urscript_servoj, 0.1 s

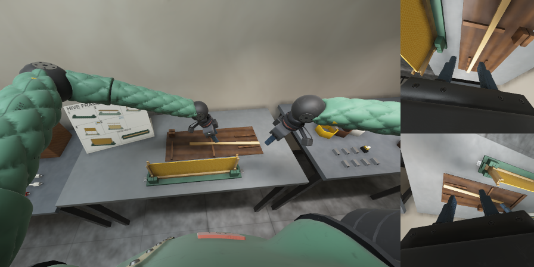R joints 106 87 -124 142 -110 68 -150, 485 -387 285, 19 9 -98, -45 89 0, 50. L joints 87 18 -114 105 84 -41 -10, 630 -176 164, -5 -44 -90, 99 -12 0, 47. Torso joints 880. Head -9 50. Camera 138 -17 808, 63 -10 -77, -15 -99 0
servoj([1.8565, 1.5270, -2.1589, 2.4706, -1.9197, 1.1905, -2.6121]) # right
rq_move(140) # right
servoj([1.5147, 0.3077, -1.9907, 1.8261, 1.4747, -0.7112, -0.1734]) # left
rq_move(146) # left
set_torso([0.880])
set_head([-0.1525, 0.8733])

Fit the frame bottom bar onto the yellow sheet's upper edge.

servoj([1.4682, 0.2407, -1.9836, 1.7068, 1.5021, -0.7047, -0.2424]) # left
